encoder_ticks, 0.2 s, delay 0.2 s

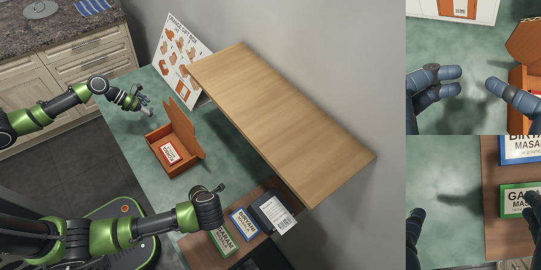R joints 21 2 94 37 -99 69, 492 -308 86, 20 -8 -98, 1 -100 9, 125, tips 0 -72 146, 12 70 147, -12 71 147. L joints 4 -14 108 44 -63 64, 522 189 130, 66 8 -75, 7 -100 -4, 26, tips 0 22 129, 12 -21 130, -12 -21 130. Torso joints 835. Base. Camera 349 -474 925, 30 44 -85, 83 -55 1
2283,2066,3123,2466,925,2834,125,0,-72,146,12,70,147,-12,71,147,2095,1887,3279,2551,1337,2771,26,0,22,129,12,-21,130,-12,-21,130,835,0,0,2048

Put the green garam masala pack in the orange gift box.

2427,2143,2966,2463,904,2687,126,0,-72,146,12,70,147,-12,71,146,2095,1887,3279,2550,1337,2771,26,0,22,129,12,-21,130,-12,-21,130,835,0,0,2048
